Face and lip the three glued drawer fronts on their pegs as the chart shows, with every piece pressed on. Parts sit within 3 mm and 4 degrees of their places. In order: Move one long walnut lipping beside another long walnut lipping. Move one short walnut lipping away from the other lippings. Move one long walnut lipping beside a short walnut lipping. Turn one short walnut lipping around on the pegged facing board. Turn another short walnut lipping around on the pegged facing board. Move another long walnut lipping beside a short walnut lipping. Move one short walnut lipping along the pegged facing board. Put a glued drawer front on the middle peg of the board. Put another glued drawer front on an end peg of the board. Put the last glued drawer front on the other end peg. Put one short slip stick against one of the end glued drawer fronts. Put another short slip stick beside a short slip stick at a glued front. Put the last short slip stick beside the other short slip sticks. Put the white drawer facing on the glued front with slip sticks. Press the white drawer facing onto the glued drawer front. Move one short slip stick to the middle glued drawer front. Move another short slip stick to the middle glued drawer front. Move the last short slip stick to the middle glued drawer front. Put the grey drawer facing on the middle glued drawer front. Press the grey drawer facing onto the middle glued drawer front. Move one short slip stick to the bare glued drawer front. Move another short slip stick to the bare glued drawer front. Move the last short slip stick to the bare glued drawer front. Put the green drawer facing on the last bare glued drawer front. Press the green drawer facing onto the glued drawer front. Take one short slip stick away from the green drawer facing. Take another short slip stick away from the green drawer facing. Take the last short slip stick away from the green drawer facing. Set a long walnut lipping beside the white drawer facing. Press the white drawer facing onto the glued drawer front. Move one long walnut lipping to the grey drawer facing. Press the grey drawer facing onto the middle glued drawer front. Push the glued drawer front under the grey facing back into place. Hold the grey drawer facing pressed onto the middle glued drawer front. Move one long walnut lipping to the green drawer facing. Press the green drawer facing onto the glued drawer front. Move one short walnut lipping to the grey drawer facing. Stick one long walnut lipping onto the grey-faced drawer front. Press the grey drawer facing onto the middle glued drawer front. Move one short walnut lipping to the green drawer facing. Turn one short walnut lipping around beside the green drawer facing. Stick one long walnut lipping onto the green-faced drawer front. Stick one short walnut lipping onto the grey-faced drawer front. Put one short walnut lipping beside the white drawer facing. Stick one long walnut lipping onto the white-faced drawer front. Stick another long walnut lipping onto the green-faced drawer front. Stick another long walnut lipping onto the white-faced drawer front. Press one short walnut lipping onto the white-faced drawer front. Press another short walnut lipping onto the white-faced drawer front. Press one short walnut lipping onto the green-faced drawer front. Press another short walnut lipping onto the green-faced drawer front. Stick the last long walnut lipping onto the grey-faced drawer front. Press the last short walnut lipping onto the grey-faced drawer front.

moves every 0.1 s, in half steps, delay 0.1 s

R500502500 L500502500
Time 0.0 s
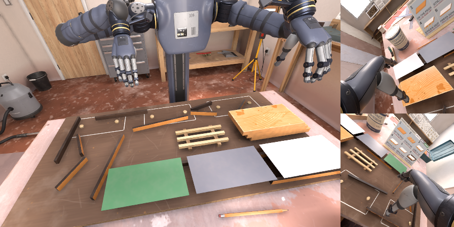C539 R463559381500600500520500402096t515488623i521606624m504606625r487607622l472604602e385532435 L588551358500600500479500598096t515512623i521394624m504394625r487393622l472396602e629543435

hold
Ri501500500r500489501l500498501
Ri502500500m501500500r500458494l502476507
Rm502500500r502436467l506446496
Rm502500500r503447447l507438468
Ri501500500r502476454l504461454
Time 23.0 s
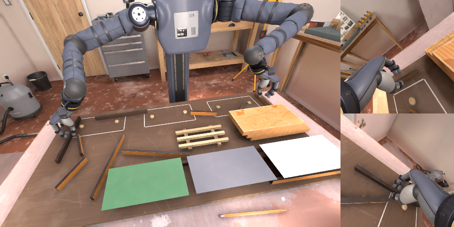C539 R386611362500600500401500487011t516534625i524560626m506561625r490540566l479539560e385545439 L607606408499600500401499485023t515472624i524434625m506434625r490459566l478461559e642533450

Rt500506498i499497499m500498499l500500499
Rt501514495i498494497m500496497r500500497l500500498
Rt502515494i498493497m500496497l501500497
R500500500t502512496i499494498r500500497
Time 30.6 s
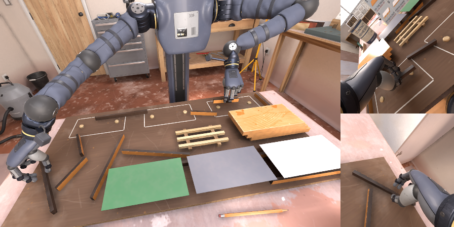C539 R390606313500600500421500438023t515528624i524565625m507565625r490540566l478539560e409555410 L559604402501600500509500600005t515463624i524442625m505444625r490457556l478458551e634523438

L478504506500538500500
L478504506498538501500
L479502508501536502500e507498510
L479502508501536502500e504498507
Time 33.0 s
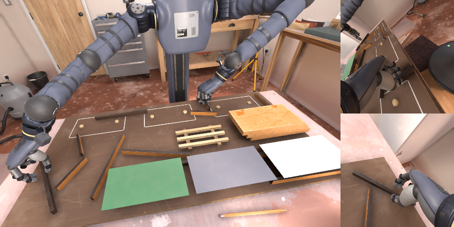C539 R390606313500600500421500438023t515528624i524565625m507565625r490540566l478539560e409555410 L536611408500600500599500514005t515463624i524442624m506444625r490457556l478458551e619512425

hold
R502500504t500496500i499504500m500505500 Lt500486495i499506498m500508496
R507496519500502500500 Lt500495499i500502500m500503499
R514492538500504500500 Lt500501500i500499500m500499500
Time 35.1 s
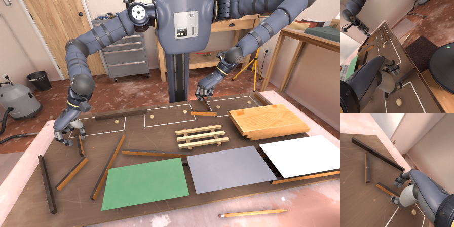C539 R402607348500600500415500447026t515527624i524567625m507568625r490540566l478539560e389549434 L536605409500600500599500514022t515472624i524435625m506434625r490460566l479461559e622512428

R499528503t500504500i500495500m500496500
R500524500t500504500i500495500m500496500
R500514500i500495500m500496500
Rt500504500i500495500m500496500
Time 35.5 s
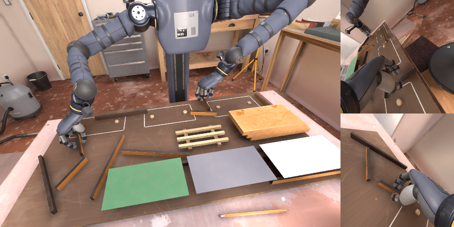C539 R402611348500600500415500448017t515531624i524562625m507563625r490540566l478539560e389550434 L536606409500600500599500514022t515472624i524435625m506434625r490460566l479461559e622512428

Rt500504500i500495500m500496500
Rt500504500i500496500m500496500
Rt500504500m500495500
Rt500506498i499496499m500498499r500500499l501501499
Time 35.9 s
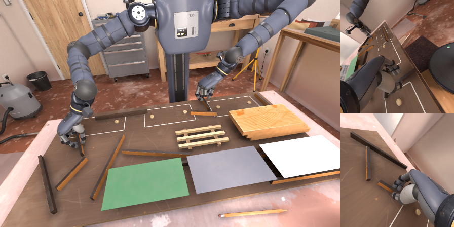C539 R402611348500600500415500448008t515535625i524557626m507558625r490540566l478539560e389550434 L536605409500600500599500514022t515472624i524435625m506434625r490460566l479461559e622512428

Rt501514495i499493497m499495497r500500497l501500497
R500500500t502518493i498491496m499494496
R500488500t502516494r500500497l501500497
R500474500502496499500t502517493i498490496m500493496r500500497l501501497
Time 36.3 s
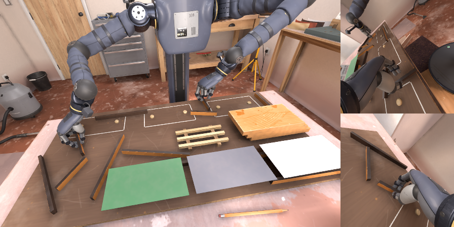C539 R402611348500600500415500448005t515537624i524557625m506558624r490540564l479539557e389550434 L536606409500600500599500514022t515472624i524435625m506434625r490460566l479461559e622512428

R496478506500486500500
R492490511500476500500r500500497l500500498
R490498516500470500500r500501497l500500498
R488498517500464500500 L500502500
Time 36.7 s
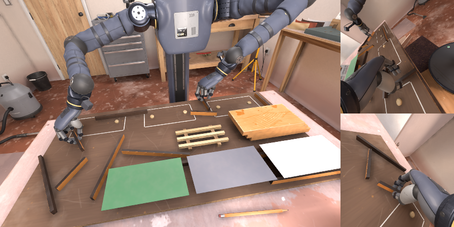C539 R401607350500600500422500437005t515537623i524556625m507558624r490540560l479540554e386546437 L536606409500600500599500514022t515472624i524435625m506434625r490460566l479461559e622512428

R486500518500462500500t503517494r500501497l500501498
R487498520499462498500
R487498520499462498500
R486498518500462500500r500501499l500501499
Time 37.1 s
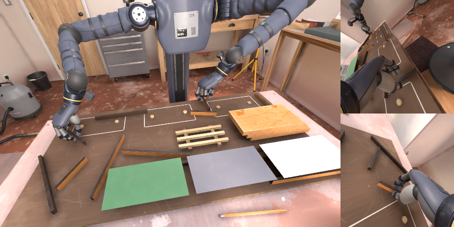C539 R398606354500600500446500416005t515537623i524556625m507558624r490541557l478541552e381531445 L536606409500600500599500514022t515472624i524435625m506434625r490460566l479461559e622512428

R486498518500462500500
R488498517500462500500
R486498518500462500500m499493497r500501499
R486500518499462498500
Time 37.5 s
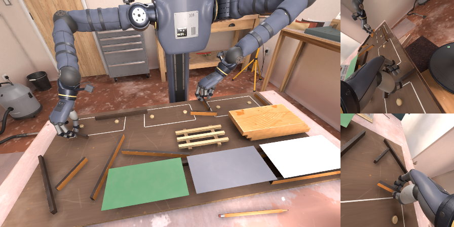C539 R395605358499600500472500404005t515537624i524556625m507558624r490542557l478541551e380520449 L536606409500600500599500514022t515472624i524435625m506434625r490460566l479461559e622512428

R487500520501462497500
R489500519502462499500
R488502517500466500500
R490502516500468500500
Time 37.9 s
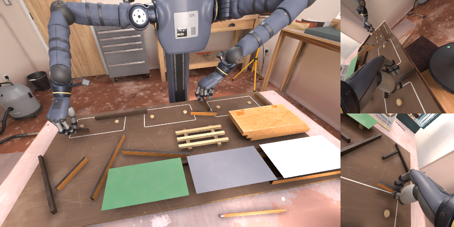C539 R393605362500600501497501400005t515537624i524556625m506558624r490542556l478541551e380513450 L536606409500600500599500514022t515472624i524435625m506434625r490460566l479461559e622512428

R487502515500468500500e498494514
R489502514500468500500e493512523
R492502515500466500500e494518519
R491502518500464500500e494516521
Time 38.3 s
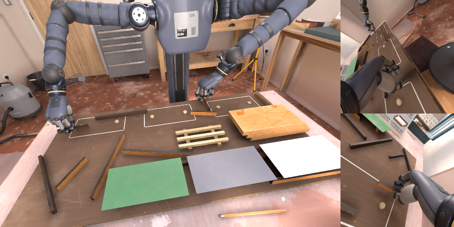C539 R390605365500600501520501402005t515537624i524556625m506558624r490542556l478541551e380512453 L536606409500600500599500514022t515472624i524435625m506434625r490460566l479461559e622512428

R488502517500462500500e495516513
R488502517500460500500
R489502519499460498500
R489502519499462498500
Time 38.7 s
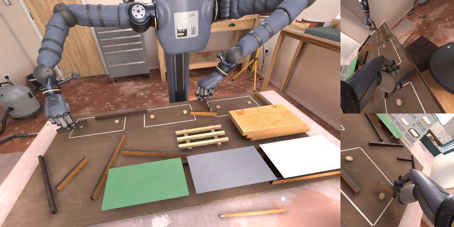C539 R387605369500600500547501412005t515537624i524556625m506558624r490542556l478541551e379516455 L536605409500600500599500514022t515472624i524435625m506434625r490460566l479461559e622512428

R488502517500462500500
R486504518501460502500
R486504518500460500500
R486504518500462500500
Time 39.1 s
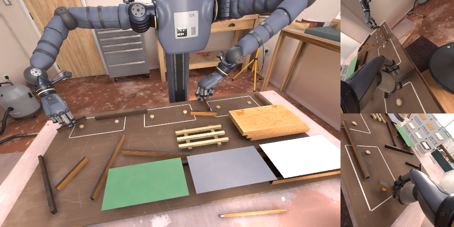C539 R385605372500600500571500429005t515537624i524556625m506558624r490542556l478541551e379519454 L536606409500600500599500514022t515472624i524435625m506434625r490460566l479461559e622512428

R487504520500462500500
R489504519500462500500
R488506517500462500500
R488506517501462502500
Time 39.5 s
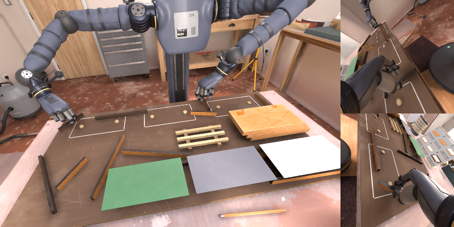C539 R382606376500600499588500453005t515537624i524556625m506558624r490542556l478541551e379522452 L536605409500600500599500514022t515472624i524435625m506434625r490460566l479461559e622512428

R486506518501462502500
R486506518502462499500
R486506518502462499500
R489506519500462500500
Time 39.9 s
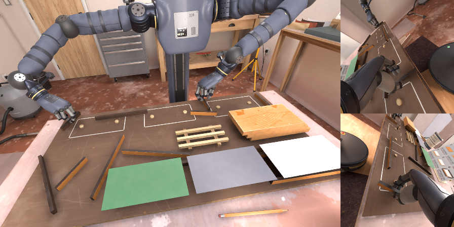C539 R379607380500600500598500480005t515537624i524556625m506558624r490542556l478541551e380526448 L536605409500600500599500514022t515472624i524435625m506434625r490460566l479461559e622512428

R489506519500464500500
R488506517501466502500t503517493i498489495r499501499
R491510513501472502500
R494520510500482500500
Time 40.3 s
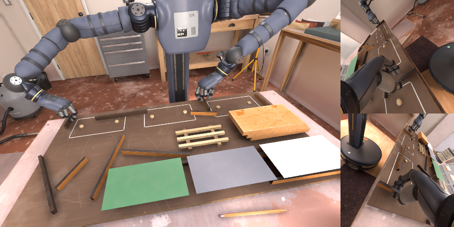C539 R377608384500600500600500507005t515537623i524556625m506558624r490543556l478541551e381530444 L536605409500600500599500514022t515472624i524435625m506434625r490460566l479461559e622512428

R495526504500490500500
R498520501
R500508500503498501500
hold
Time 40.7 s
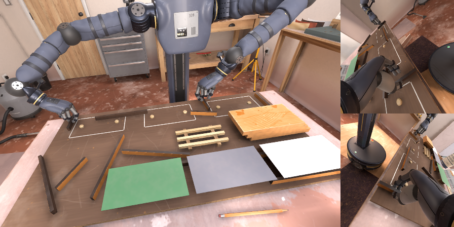C539 R376611385500600500599500513005t515537623i524556625m506558624r489543556l478541551e382533442 L536606409500600500599500514022t515472624i524435625m506434625r490460566l479461559e622512428

R500502500500500500500
hold
hold
Rt502511496i498493497m500496498 L500492500
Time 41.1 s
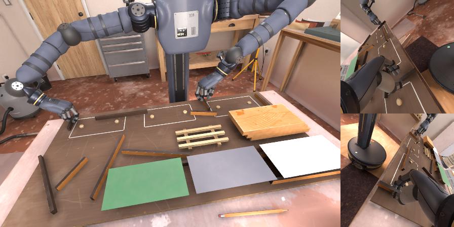C539 R376611385500600500599500514005t515537623i524556625m506558624r489543556l478541551e382533441 L536606409500600500599500514022t515472624i524435625m506434625r490460566l479461559e622512428

Rt500503499i500498499m500499499 L500484500e512496510
Rt500499500i500501500m500501500 L500488500e512502510
R501500502t500498500i500502500m500502500
R500484500t500497500i500504500m500504500
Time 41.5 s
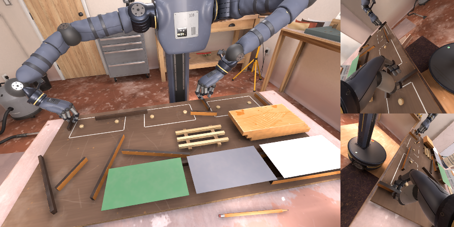C539 R376611385500600500599500514008t515535624i524557625m507559624r489543556l478541551e382533441 L536603409500600500599500514022t515472624i524435625m506434625r490460566l479461559e624512429

R500470500t500495500i500507500m500505500r500500501l500500501
R501464502t500494501m500505501r500498504
R500466500i500505501r500499504l501498505 L501502502
R502480499r500498507l501499503
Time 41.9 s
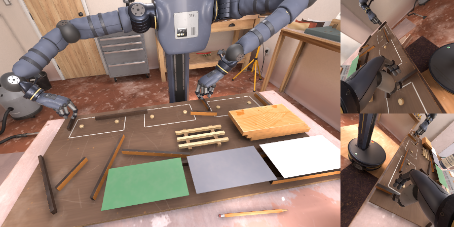C539 R376605385500600500599500514019t515530624i524564625m507564625r490542558l478541552e381531443 L536603409500600500599500514022t515472624i524435625m506434625r490460566l479461559e624512429

Rl501497504
Ri499500500r500500503l501498503
Rr500500502
Rm500501500r500500502 B499500499
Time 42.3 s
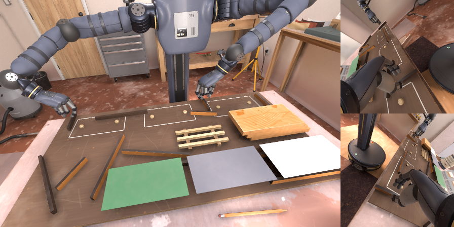C539 R376603385500600500599500514022t515528625i524566626m507565625r490541564l479538557e381530444 L536603409500600500599500514022t515472624i524435625m506434625r490460566l479461559e624512429

Rl500501501 B491500489
B479501472
R495500507r500500501l500501501 L496500506 B468501456
Rl500500501 B463502451
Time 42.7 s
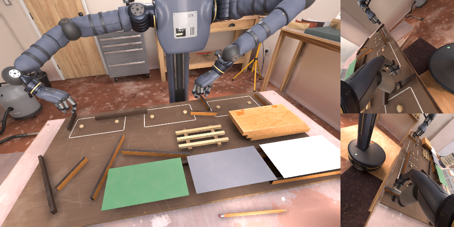C539 R367603403500600501600500507023t515528625i523566626m507566625r490540565l479539559e376530462 L528603414500600500600500507022t515472624i524435625m506434625r490460566l479461559e617512429

B467501457
B480501473
hold
R507504488
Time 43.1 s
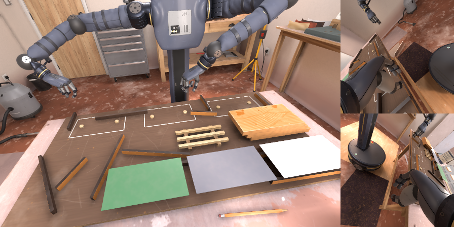C539 R357603427500600499600500497023t515528625i523566626m507566625r490540566l478539559e372530483 L519602424501600499600499498022t515472624i524435625m506434625r490460566l479461559e609512429

hold
R499502503
hold
hold
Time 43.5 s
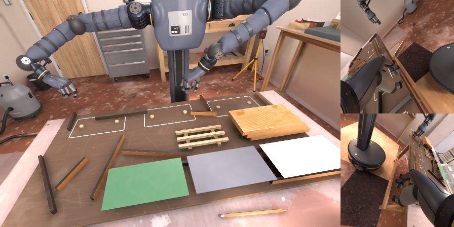C539 R358603425500600500600500498023t515528625i523566626m507566625r490540566l478539559e372530483 L520603423500600500600500498022t515472624i524435625m506434625r490460566l479461559e609512429

hold
R518498491500510500500t500497500i500503500m500503500
R537494484500520500500t500495500i500504500m500504500
R555490480500528500500
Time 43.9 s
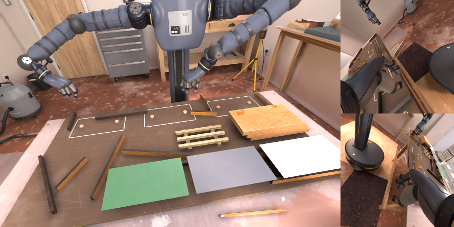C539 R360603424500600500600500493025t514527625i523567625m507567625r490540566l478539559e372529484 L520603423500600500600500498022t515472624i524435625m506434625r490460566l479461559e609512429

R567488474500532500500
R572488469500536500500
R572490469499538498500
R572492469499538498500
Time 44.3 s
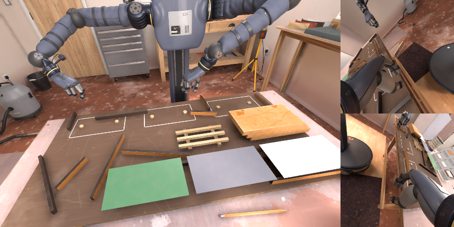C539 R375600418499600501595501468032t514523625i523569626m507570625r490540566l478539559e372523490 L520603423500600500600500498022t515472624i524435625m506434625r490460566l479461559e609512429

R574494469499538498500
R574496469498538501500
R572498469498538501500
R572500469500538500500
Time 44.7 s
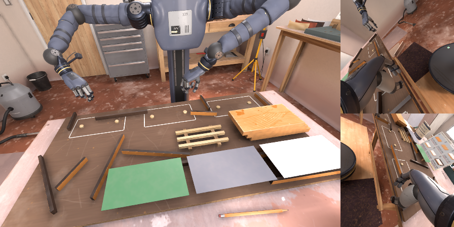C539 R391599411499600501582501443032t514523625i523569626m507570625r490540566l478539559e372519493 L520603423500600500600500498022t515472624i524435625m506434625r490460566l479461559e609512429

R573502471500538500500
R575502470499538498500
R574502469499538498500
R572504469500538500500
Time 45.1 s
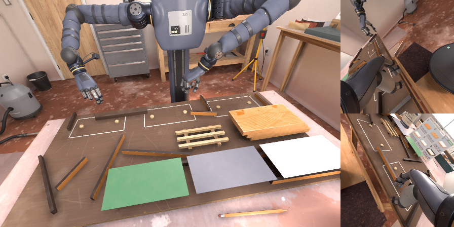C539 R406599405500600501562501422032t514523625i523569626m507570625r490540566l478539559e372519492 L520603423500600500600500498022t515472624i524435625m506434625r490460566l479461559e609512429

R571508472500536500500
R570510470498536501500
R571512468498538501500
R571512468498540501500
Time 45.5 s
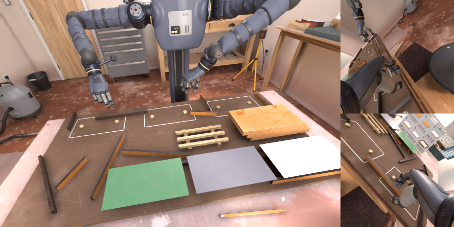C539 R422600398500600501539501408032t514523625i523569626m507570625r490540566l478539559e372526486 L520603423500600500600500498022t515472624i524435625m506434625r490460566l479461559e609512429

R567514469497538499500
R551522477497528499500
R531530487500518500500
R515524495
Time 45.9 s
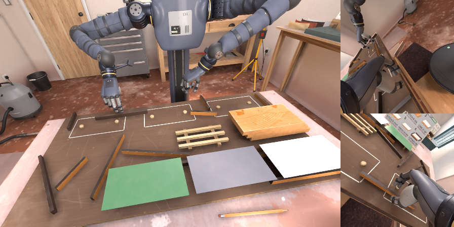C539 R435604393501600500517500401032t514523625i523570626m507570625r490540566l478539559e375541475 L520603423500600500600500498022t515472624i524435625m506434625r490460566l479461559e609512429

R505512497
R502504499500502500500
R500502500
hold
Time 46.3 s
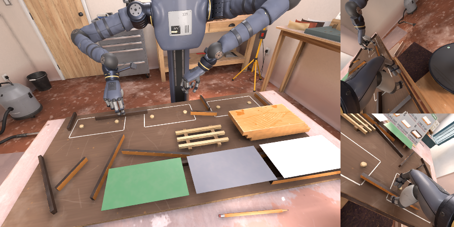C539 R436606392500600500513500401032t514523625i523570626m507570625r490540566l478539559e376544473 L520603423500600500600500498022t515472624i524435625m506434625r490460566l479461559e609512429

hold
R498514501t501507500i500495500m500495500
R499524503
R499528503i500494500
R499524503498500501500t500505500i500494500m500495500e501498497
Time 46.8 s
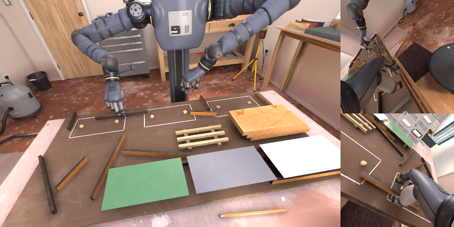C539 R436608392501600500514500401024t515528625i523566626m507567625r490540566l478539559e377545473 L520603423500600500600500498022t515472624i524435625m506434625r490460566l479461559e609512429

R500514500t500504500i500494500m500495500
R500506500t500505500i500494500
Rt500505500i500495500m500495500
Rt500505500m500495500
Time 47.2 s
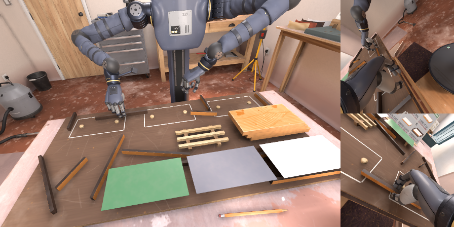C539 R436611393500600500513500401012t515533625i523559626m507561625r490540566l478539559e377545473 L520603423500600500600500498022t515472624i524435625m506434625r490460566l479461559e609512429

Rt500501499m499500500
Rt500508497i499495498m499498499r500500499l501501499
R500502500t501515494i498492497m499495497r500500497l501501497
R500500500t501516494i498491496m500494497
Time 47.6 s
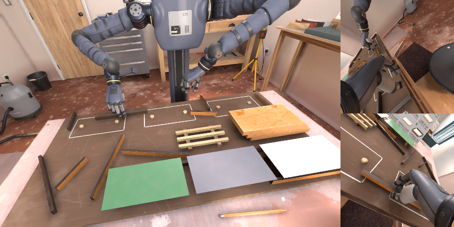C539 R436611393500600500514500401008t515535624i524557626m506559625r490540566l478539559e377545473 L520603423500600500600500498022t515472624i524435625m506434625r490460566l479461559e609512429

R500486500t503518493i498490496m500492496r500500497
R498472496t503518493r500500497l501500498
R487468478t503519493i498489496m499492496l501500498
R475470454r500500497l500500498
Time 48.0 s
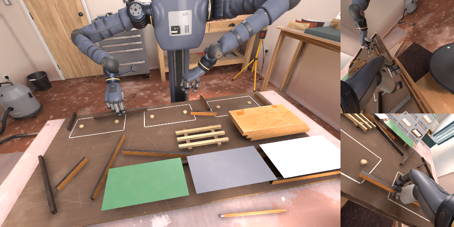C539 R436608392500600499513499401005t515537624i523556625m506558624r490540562l479540556e376544473 L520603423500600500600500498022t515472624i524435625m506434625r490460566l479461559e609512429

R465470433r500500497l500500498
R457472421
R453480414500498500500t503518493r500501497l500501498
R453488412
